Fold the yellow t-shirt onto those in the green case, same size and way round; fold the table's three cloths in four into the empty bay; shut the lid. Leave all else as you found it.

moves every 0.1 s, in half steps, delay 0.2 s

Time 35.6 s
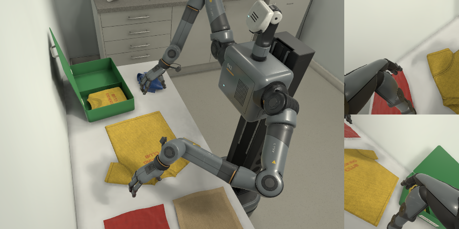C545 R491727527499600500408500462096t517487622i529606624m506607625r482607621e554611576 L489743393500600500592500539096t517513622i529394623m506393625r482393621e598702370

hold
R498500499
R492498498499500502500
R481494492498498508500
R466490488495498511500e494524527
R455486484493498515500e490536539
R445484483495498517500e487546542
R434482482494500521500e482556545
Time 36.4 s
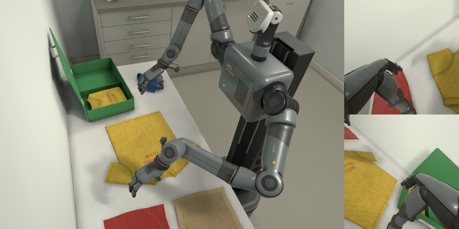C545 R487726525495600498408495461096t517487622i529606624m506607625r482607621e552613579 L489743393500600500592500539096t517513622i529394623m506393625r482393621e598702370

R430480483494502521500e479566548
R427482486495504522500e477576547
R426486490499506518500e474586544
R427492492500508515500e472594537
R433500494501510511500e470602530
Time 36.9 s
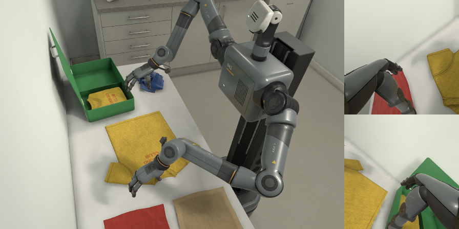C545 R469721521478597493410477462096t517487622i529606623m506607625r482607621e548629590 L489743393500600500592500539096t517513622i529394623m506393625r482393621e598702370

R441512495503510505500e470606522
R450522491504508499500e471608514
R462532488504504493500e472606502
R474538484506502487500e473602492 Le500500500
R484542476505498483500e476598484
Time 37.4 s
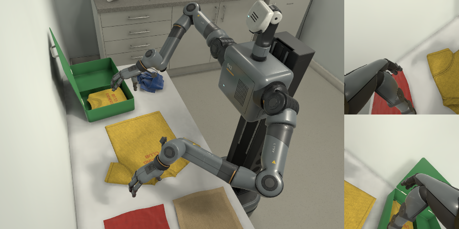C545 R452723519472596497409472469096t517487622i529606623m506607625r482607621e540656597 L489743393500600500592500539096t517513622i529394623m506393625r482393621e598702370

R495542469504494480500e479590479
R504540466504490480500e481580473
R509536463503488482500e483568472
R511532466501488484500e487556473
R511526470500490485500e491544476
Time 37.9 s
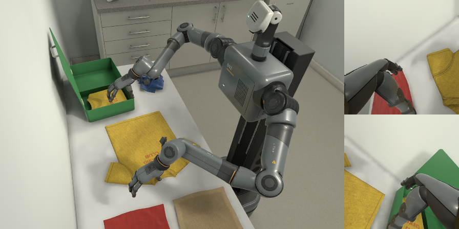C545 R449734512488599500407489465096t517487622i529606623m506607625r482607621e533681593 L489743393500600500592500539096t517513622i529394623m506393625r482393621e598702370

R511518476499492489500e493532481
R509510486500494494500e495518488
R504504493
hold
hold
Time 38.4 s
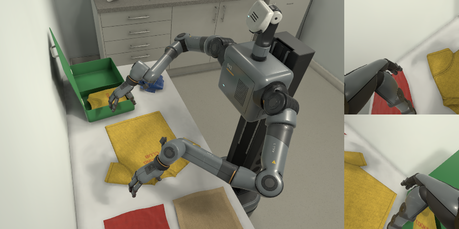C545 R452741505500600500410500457096t517487622i529606623m506607625r482607621e531691587 L489743393500600500592500539096t517513622i529394623m506393625r482393621e598702370

Lm500501500r500501500
R498502501t500501500i500499500m500499500r500499500 L499502504t500499500i500501500
R496506501t500502501i500498501m500497500r500497500 L498504512t500498501i500502501m500503500r500503500
R494510498t500513503i500493502m500495500 L496506520t500488503i500507502m500504500
R492512498t500504501i500496501m500498500r500498500 L495508524500498500500t500496501i500504501m500502500r500502500
R488514498m500498500r500497500 L496512528m500502500r500503500
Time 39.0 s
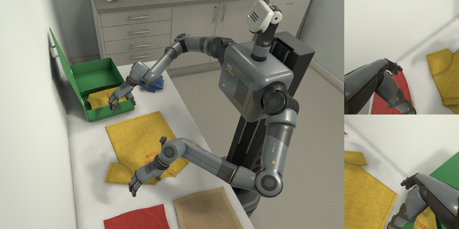C545 R452741505500600500410500457096t517488622i529605624m506606625r482605621e531692587 L489743394500600500592500539096t517511622i529395624m506394625r482395621e597702371

R488518498t500499500i500499500m500497500 L494516532500498500500t500500499i500501500m500503500
R489520496t500505501m500499500r500496500 L494518532500498500500t500495501i500502500m500501500r500504500
R490522499t500518503i499492502m500496501r500495500 L493518529t500482502i499509501m500505500r500505500
R490522499t500503500i500496500m500495500 L493520529500498500500t500498500i500503500m500505500
R490522497t500506501i500496501m500497500r500496500 L494520527t500492501i500504501r500505500
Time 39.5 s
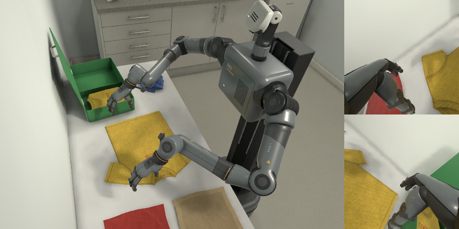C545 R449746504500600500410500457089t517495624i528600625m506601625r483601621e530694585 L488747401500600500592500540088t517505624i528401625m506399624r483399621e594706374

R490522497t501523499i499488501m500492500r500497500 L496522526500498500500t501475498i499514501m500509500
R492524498t500497499i500500499m500496500r500496500 L497522524500498500500t500501499i500501499m500504500r500504500
R492524500t500491498m500495500r500496500 L495522524500498500500t500508498i500497498m500504500r500504500
R492526500t500488498i501505498m500495500r500495500 L495524522500498500500t500511499i500498498m500504500r500505500
R492526498i500499499r500496500 L496526520t500503499
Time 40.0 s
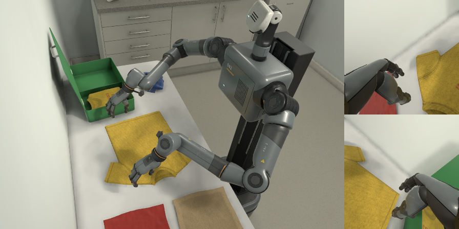C545 R447752504500600500410500457059t517515626i527588627m506593625r483594621e529698582 L486752408500600500591500542056t517483625i527414626m506408625r483406621e591709378

R492528498t500501500i500496500m500495500r500495500 L496526520t500498500i500502500m500502500
R492528498t500503500i500495500r500496500 L497528518t500499500i500502500r500504500
R494530498t500503500i500495500m500495500r500495500 L497530518t500488500i499508501m500503500r501506500e493506510
R494532500i500496500r500496500 L497532518t500498500i500503500m500502500r500502500
R496534501t500503500i500495500m500496500r500495500 L497532516t500496500i500505500m500505500r500505500
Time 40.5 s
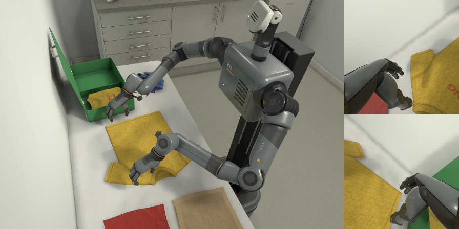C545 R445759503500600500410500457068t517504624i527589625m506586625r484587621e529701579 L485759414500600500590500543065t517494624i527412624m506412625r484412621e589713383

R496530499t500503500i500495500 L496530511m500505500
R496526499i500495500m500497500r500497500 L497528510t500498500i500504500m500505500r500504500
R498520499t500503500 L500522508t500490499i500506500
R498514499t500503500i500498500 L500514506t501475495i499514498m500507498
R500508500t500504500 L499506502t500501500i500499500m500501500
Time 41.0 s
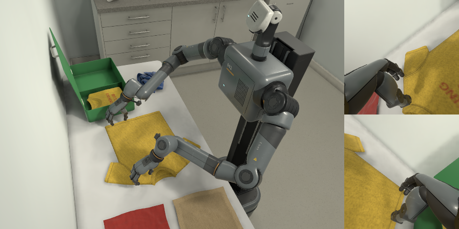C545 R443768503500600500410500457057t517508624i527582625m506581625r484581621e529705576 L484768417500600500590500543052t517487624i527419625m506418625r484419621e587715386

Rt499504500 L500502500
Rt500510499i500494499m500497499
Rt500501500i500499500m500500499
Ri500501500m500501500
Lt500501500
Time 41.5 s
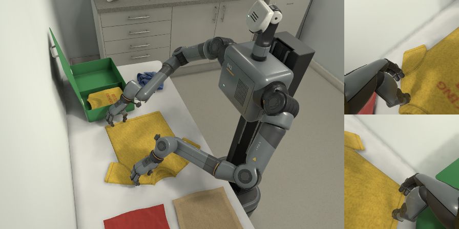C545 R443770503500600500410500457048t517515624i526578625m506579625r484580621e529706576 L484770418500600500590500543047t517484623i527421625m506420625r484420621e587716387

hold
Ri500501500
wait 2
R502506501 L501506502
R506512500 L505510506
R508514500 L506514508
R508512500 L504514507
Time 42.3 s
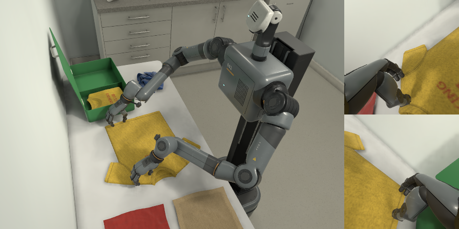C545 R443770503500600500410500457050t517513624i527580625m506580625r484580621e529706576 L484770418500600500590500543049t517486624i527420625m506420625r484420621e587716387

R504510499 L503512503
R502510501 L502510501
R500506500
hold
hold
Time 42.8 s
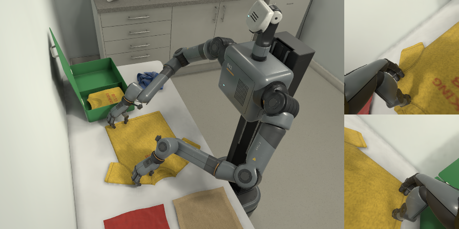C545 R445773503500600500410500457050t517513624i527580625m506580625r484580621e530708575 L485773420500600500590500543049t517486624i527420625m506420625r484420621e588717388

R500502500 L499502502
R500504500 L500506500
R500504500
hold
hold
hold
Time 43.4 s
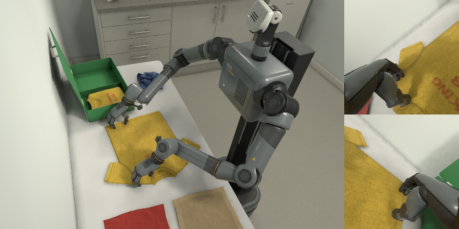C545 R445774503500600500410500457050t517513624i527580625m506580625r484580621e531708575 L485774420500600500590500543049t517486624i527420625m506420625r484420621e588718388

R500504500 L500504500
R500506500 L500506500
hold
hold
R500506500 L500506500
R500508500t500500499
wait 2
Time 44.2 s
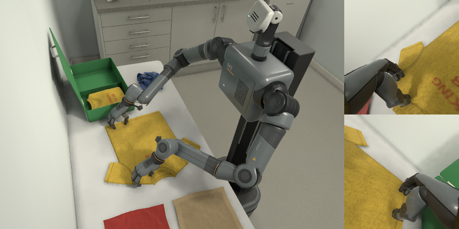C545 R445775503500600500410500457050t517513624i527580625m506580625r484580621e531708575 L485774420499600500590501543049t517486623i527420625m506420624r484420621e588718388

Rt500508500i500496500m500498500r500495500 Lt500493500i500504500m500502500r500505500
Rt501525496i499487498m500493499r501494500 Lt501478496i499512498m500506499r501506500
Rt503540488i498478495m500488497 Lt503464490i498520496m500511498
Rt504534488i498479495m500487497r501494500 Lt503469490i499519496m500511498r501506500
Rt502517493i499489497m500493498r500496500 Lt501487496i499510498m500509499r501508500
Rt500494503i500501501m500501501r500499500 Lt499504503i500501501r501509500
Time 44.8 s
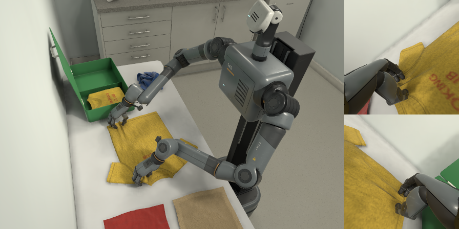C545 R445775503500600500410500457017t518536619i525567622m506573623r485575621e531709575 L485775420500600500590500543020t518466620i526432623m506426623r485425621e588718388

Rt498478507i501510503m500507503r500504500 Lt499509504i500500501m500502501r501507500
Rt498472507i501512503m500508503 Lt499509504i500499501r501506500
Rt498474505i501513502m500508502 Lt499507503i500499501
Rt499483502i501510501m500506501r500501500 Lt499506502i500498501m500500501
Rt500489501i501507501m500504501 Lt499505502r500501500
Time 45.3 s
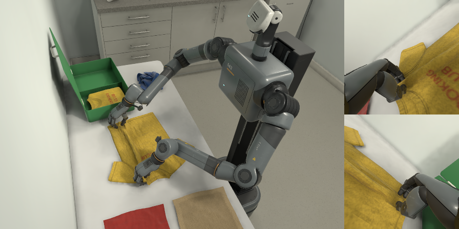C545 R445775503499600500410500457025t517529622i526569624m506572624r485574621e531708575 L485775420500600500590500543008t518461620i525438623m506435623r486436621e588718388

Rm500503501 Lr500501500
Rt500502500i500499500m500499500r500498500 Lt500503501i500498501
Rt501513498i500495499m500497499r500496500 Lt500504501i500496501m500498501r500498500
Rt503535491i499482496m500491497 Lt500509501i501492501m500495501r499492500
Rt505550480i498472492m500485496 Lt500511501i501490501m500492501r499489500
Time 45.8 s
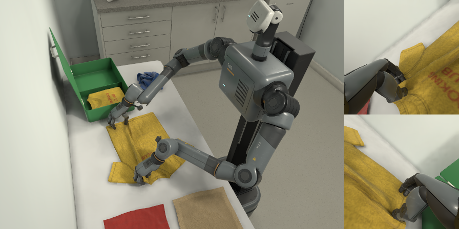C545 R445775503500600500410500457048t517513624i526578625m506577625r485575621e531708575 L485774420500600500590500543015t517467622i525437623m506435624r486439621e588718388

Rt506543478i498473491m500484496r500496500 Lt500510501i501492501r499491500
Rt503520490i499484495m500489498r501493500 Lt500508500i501494500m500494500
Rt502513495i499485496r501492500 Lt500506500i500495501m500496500
Rt501508498i499488497m500494500r501493500 Lm500497500
Rt501506499i499489497r500495500 Lt500499500i500500501m500501500r500502500
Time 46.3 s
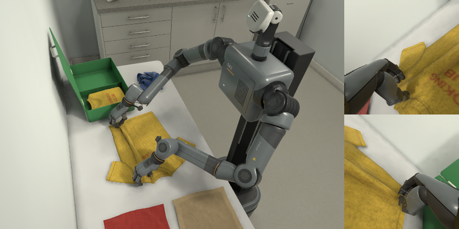C545 R445775503500600500410500457000t519549616i525562622m506564622r486568621e531709575 L485774420500600500590500543034t517479624i526428624m506427624r485427621e588718388

Rt500499501i500493498m500498500r500499500 Lt501489499i500504499r500504500
Rt499485505i500502500m500504500r499506500 Lt503469491i499516496m500508498
Rt498476506i501509501m500508501r499510500 Lt505454479i498526491m500514495r500503500
Rt499477504i501511501m500509501 Lt505463481i498523492m500514496r500504500
Rt499482502i501511501m500507501 Lt502482492i499514496m500508499r500505500
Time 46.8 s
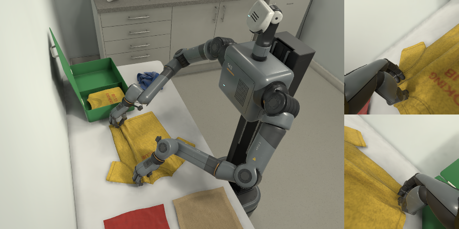C545 R445775503500600500410500457002t518544619i525561623m506563623r486563621e531709575 L485774420499600500590501543021t518468621i525433623m506429624r485430621e588718388

Rt499487501i501507501m500505501 Lt502488496i499512497r501506500
Rt499491501 Lt501493499i499510498m500503501r500506500
Rt500500501i500500501m500499501r500498500 Lt501496499i499509498
Rt501512498i500496499m500498499r500496500 Lt500502501i500505499m500500501r500501500
Rt503534490i499483495m500492497 Lt499512503i500498500m500496501r500495500
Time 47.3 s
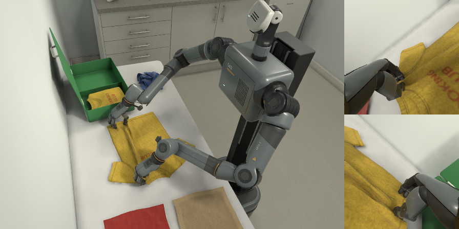C545 R445775503500600500410500457038t516519624i526573625m506573624r485571621e531708575 L485775420500600500590500543000t518454618i525438623m506438623r486438621e588718388

Rt506549477i498473490m500486495 Lt499519505i501493501m500493501r499492500
Rt506542475i498474490m500485495r500498500 Lt499518504i501491501m500493501
Rt504524487i499482494m500490498r500496500 Lt500512502i501491502m500494501
Rt504517492i499484495m500492498r500495500 Lt500508501i501493501m500496501
Rt503512496i499486496m500492499r500495500 Lt500506501m500497501
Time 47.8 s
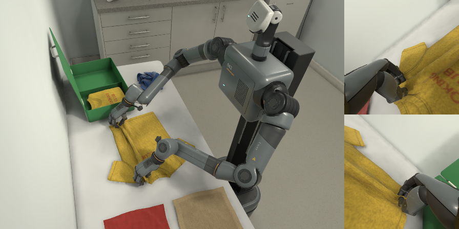C545 R445776503500600500410500457000t517547616i525561622m506564622r486567621e531709575 L485774420500600500590500543019t517470623i525435624m506433624r486432621e588718388

Rt502509496i499488496m500493498r500496500 Lt500500501i500500501m500501500r500502500
Rt502503500i499492498m500496499r500499500 Lt500491498i500504499r500505500
Rt500490504i500499500m500501500r500503500 Lt502474493i499513497m500507498
Rt500481506i500505501m500504501r499506500 Lt504462484i498520493m500511496
Rt500480505i501507501 Lt504471487r500502500
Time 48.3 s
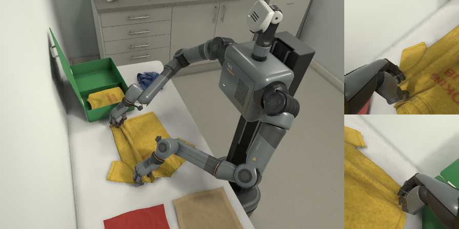C545 R445775503500600500410500457000t517547618i525561624m506562623r486561621e531709575 L485774420500600500590500543026t517474624i525432625m506431625r486434621e588718388

Rt499483503i501508501m500504501 Lt502487494i499510497m500505499r500503500
Rt499487502i500505501m500503501 Lt501494498i499506499m500502501
Rt499490501i500503501 Lt500499501i500504500m500500501r500503500
Rt500498501i500500501m500499501r500498500 Lt500500501i500503500
Rt501509498i500496499m500498499r500495500 Lt500503501i500501500r500501500
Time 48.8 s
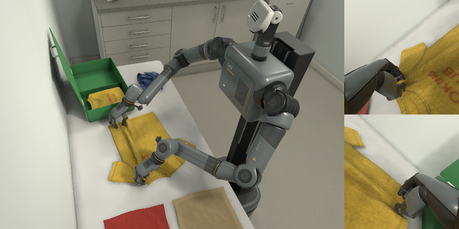C545 R445775503500600500410500457023t517527623i525567624m506567624r486567621e531708575 L485775420500600500590500543000t518456619i525440623m506439623r486439621e588718388

Rt503528491i499486495m500493497 Lt500509502i500498501m500498501r500497500
Rt505543480i498477491m500488495 Lt499512503i500496501r500495500
Rt505534482i498481492 Lt499511502i500495501m500498501
Rt503523488i499486495m500493498r500498500 Lt500509501i500495501m500498501
Rt504525485i499483493m500492497r500497500 Lt500498500i500499500m500499500r500505500
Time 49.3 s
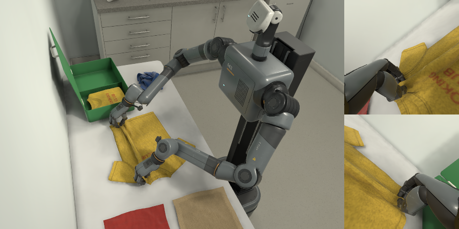C545 R445776503500600500410500457000t518544619i525559622m506561622r486562621e531709575 L485774420500600500590500543009t517464622i525440624m506438624r486438621e588718388

Rt503523488i499484494r500497500 Lt501485496i499506498m500503499r501506500
Rt502518491i499486495m500493498r500497500 Lt503470489i499515495m500507497
Rt501512495i499490497m500495499 Lt506461479i498522491m500511496
Rt503521489i499484494m500492497 Lt507462474i498524488m500512495
Rt503523488i499483494m500491497r500499500 Lt507463474i498525488m500511495r500501500
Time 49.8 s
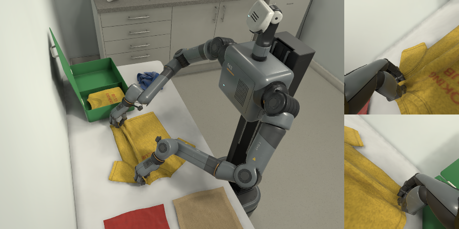C545 R445775503500600500410500457000t518544619i525560623m506560623r486559621e531709575 L485775420500600500590500543001t517458620i525442623m506440623r486441621e588718388

Rt506535477i498475489m500487495 Lt508462473i498527487m500512495r500502500
Rt507538473i498473487m500485494r500499500 Lt509462472i498528486m500513494r500502500
Rt507539471i498472485m500485493r500498500 Lt509462472i498529485m500514494r500503500
Rt508538472i498471485m500485493r500498500 Lt509461472
Rr500498500 Lm500515494
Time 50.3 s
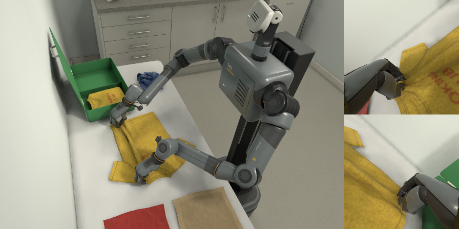C545 R445775503500600500410500457000t517546619i525559624m506558623r487557621e531709575 L485774420500600500590500543000t516454619i525441623m506441623r487443621e588718388

Rm500484492 Lt510461471i498530484m500515493r500501500
Rt509537472i498470484m500483492r500498500 Lt510461471m500516493r500501500
Lr500501500
hold
Rt510537473 Lt510460470r500501500
Rm500482491
hold
Ri497469483m500481491
R499504502t510537472 L500502500
R499498502r500499500 L498496499
R498488499 L499488498
R498476499m500480490 L499478498
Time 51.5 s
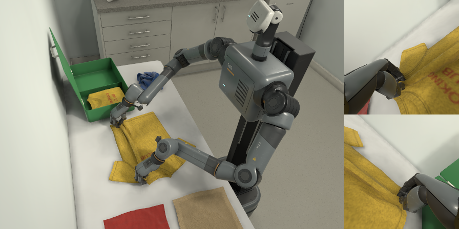C545 R445775503499600500410500457000t515549619i525558624m506560625r487553621e531708575 L485774420500600500590500543000t515454620i525442624m506441624r487447621e588718388

R496464499 L498468499i497531484m500516492e493488489
R498458499 L496462499
R496458499 L497460497
R495456496e489476509 L497460497r500501500
R495456494 L495458494
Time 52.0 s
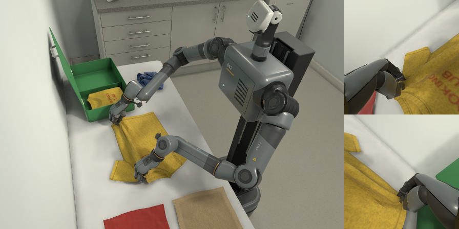C545 R444768503500600500410500457000t515551618i524558624m506561625r487552621e530706576 L484768420500600500590500543000t515454620i524442624m506442624r487447621e587716386

R495458494 L495458494
R496458493 L496460493
R496458493 L495458490
R497458491 L495458490
R495458488 L495458488
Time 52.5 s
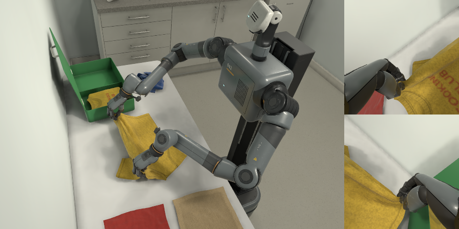C545 R443757502500600500410500457000t515551618i524558624m506561625r487552621e527701578 L483757418500600500590500543000t515454620i524442624m506442624r487448621e586713384

R495460488 L495458488e491482487
R495466490 L495464488e491482489
R497472491 L497470491
R498478493 L497478495
R499488498 L499488496m500517492
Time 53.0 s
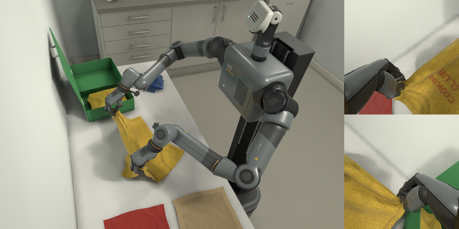C545 R442747499500600500410500457000t515551618i524558624m506561625r487552621e524698577 L482747415500600500590500543000t515454620i524442624m506442624r487448621e584709382

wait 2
L500500500t510459470
hold
Li497531483
Lt511459469
Lr500501500
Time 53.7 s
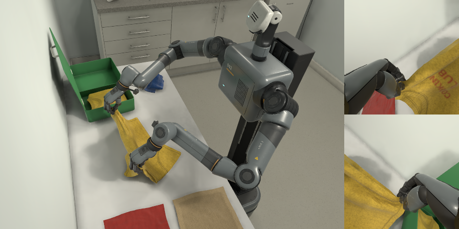C545 R441743498500600500410500457000t515551618i524558624m506561625r487552621e523697577 L481743414500600500590500543000t515454620i524442625m506442624r487448621e583708381

R500498500 L500498500
R499490498 L499492498
R495482494 L495482496
R490472493 L492472493
R488464492 L488464492
R485456489 L485456489
R483452488 L481452486
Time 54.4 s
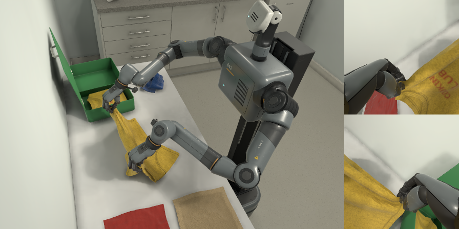C545 R440739497500600500410500457000t515551618i524558624m506561625r487552621e522696576 L480739413500600500590500543000t515454620i524442625m506442624r487449621e582707381

R481450488 L479450485
R481450486 L481452486
R479452485 L481450488
R479452487 L479450487e478470497
R479452487 L477450485
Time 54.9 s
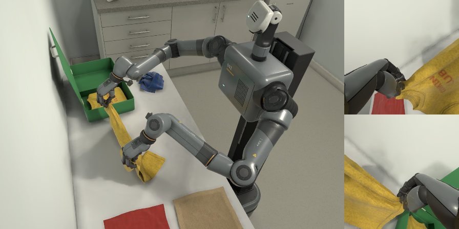C545 R435726493500600500410500457000t515551618i524558624m506561625r487552621e517692572 L475726410500600500590500543000t515454620i524442625m506442624r487449621e577702380

R479452487 L477452485
R477452487 L479454487
R477452487 L477452487
R477452487499500502500 L477452485499500502500
R477452487499500504500 L477452485497500503500
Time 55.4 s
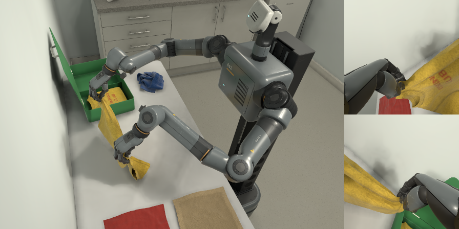C545 R429713490500600500410500457000t515551618i524558624m506561625r487552621e511687566 L469713406500600500590500543000t515454620i524442625m506442624r487449621e571695380

R477454487498500508500 L477454487496498507500
R477454487495500509500 L477454487495500509500
R477454487495500509500 L475454486495500509500
R475454486495500511500 L473454485497500510500
R473454485495500511500e488482484 L475456486497500510500
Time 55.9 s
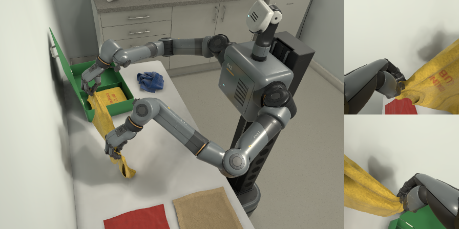C545 R422701486495600497410495457000t515551618i524558624m506561625r487552621e507683560 L462701402495600497590505543000t515454620i524442625m506442624r487449621e566688382

R473456485497500510500e488476484 L475456486495500511500
R472456487497500510500e487480479 L473456485495500511500
R473458485495500509500 L473456485495500509500
R474460488495500509500 L475460486495500509500
R478466489495500509500 L478468489496500507500
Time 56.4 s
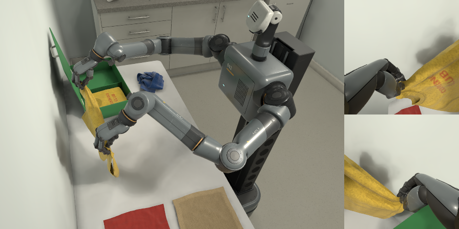C545 R415689482487599494411485457000t515551618i524558624m506561625r487552621e504678555 L455689398486599494589515542000t515454620i524442625m506442624r487449621e562683383

R485476493 L484476491498500506500
R489482495499500504500 L490484493499500504500
L495490496
R501496498499500502500 L500496500499500502500
hold
